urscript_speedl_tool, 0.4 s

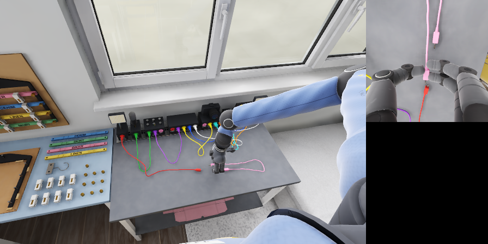R 215 923 493, 1 100 0, 12 0 -99, 4, tips 0 -16 158, 15 8 160, -15 13 160. Base. Head -16 49. Camera 961, 3 75 66, 100 -3 0

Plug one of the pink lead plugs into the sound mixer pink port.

speedl(in_tool([-0.108, -0.053, -0.170, -0.12, 0.00, 0.83]), a=5)
rq_move(255)
set_thumb([0.000, 0.000, 0.000])
set_index([0.000, 0.000, 0.000])
set_middle([0.000, 0.000, 0.000])
set_base([0.000, 0.000, 0.000])
set_head([0.00, 0.00])
